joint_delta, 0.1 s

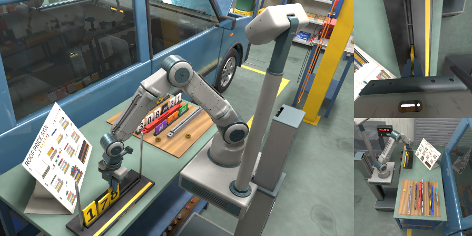R joints -45 39 13 103 -13 39 -23, 355 419 947, 0 0 -100, -100 2 0, 5. Torso joints 599. Base. Camera -256 1067 1905, 40 -72 -56, -84 -53 9

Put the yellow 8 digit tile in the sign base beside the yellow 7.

R499506498501498493501515 B500500500
